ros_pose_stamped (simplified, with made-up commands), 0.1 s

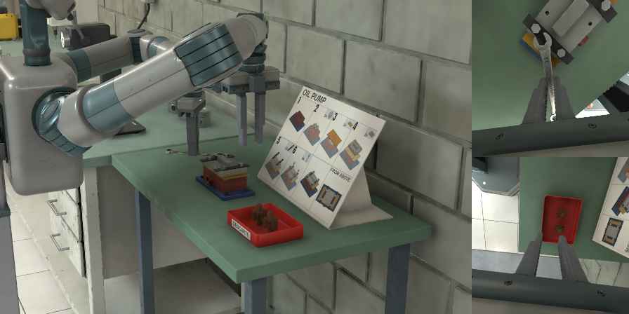R 480 -302 244, 0 0 -100, 100 0 0, 30. L 494 116 91, 1 -1 -100, -60 -80 0, 13. Camera -249 -1834 756, 39 87 -31, 91 -41 0
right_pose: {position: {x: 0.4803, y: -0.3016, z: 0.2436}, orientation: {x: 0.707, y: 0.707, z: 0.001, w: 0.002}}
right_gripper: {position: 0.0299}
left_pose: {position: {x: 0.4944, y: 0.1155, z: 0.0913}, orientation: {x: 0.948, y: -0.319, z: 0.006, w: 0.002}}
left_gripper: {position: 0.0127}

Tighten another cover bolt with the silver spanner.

right_pose: {position: {x: 0.4802, y: -0.3015, z: 0.2436}, orientation: {x: 0.707, y: 0.707, z: 0.001, w: 0.002}}
left_pose: {position: {x: 0.4981, y: 0.1139, z: 0.0918}, orientation: {x: 0.949, y: -0.315, z: 0.006, w: 0.002}}
left_gripper: {position: 0.0001}
